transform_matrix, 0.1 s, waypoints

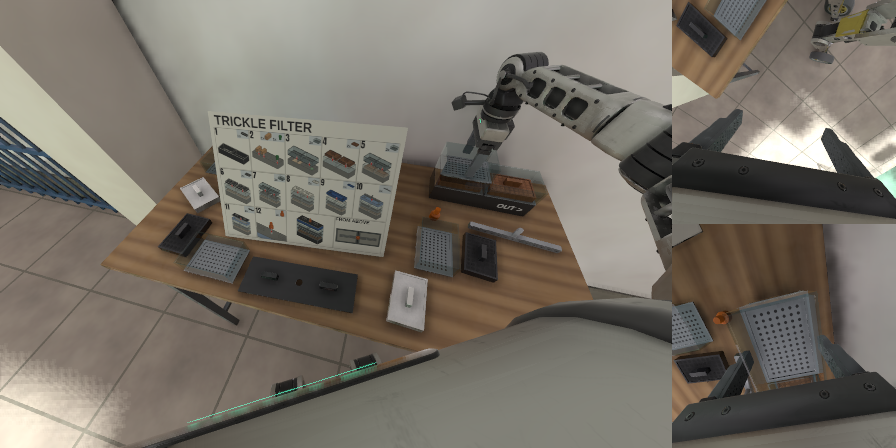R 496 -492 122, 0 0 -100, 86 -51 0, 89. L 259 391 282, 0 0 -100, -100 0 0, 110. Base. Head -15 54. Camera 110 -18 511, 57 -15 -81, -26 -97 0
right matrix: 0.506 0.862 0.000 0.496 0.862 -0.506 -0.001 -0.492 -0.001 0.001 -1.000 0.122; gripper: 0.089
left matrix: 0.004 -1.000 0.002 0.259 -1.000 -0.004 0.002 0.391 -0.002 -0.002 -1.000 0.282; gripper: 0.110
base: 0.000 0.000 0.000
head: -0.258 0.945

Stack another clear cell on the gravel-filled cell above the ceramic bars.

right matrix: 0.514 0.858 -0.004 0.495 0.858 -0.514 -0.001 -0.492 -0.003 -0.002 -1.000 0.120; gripper: 0.103
left matrix: 0.005 -1.000 0.002 0.259 -1.000 -0.005 -0.003 0.390 0.003 -0.002 -1.000 0.282; gripper: 0.107
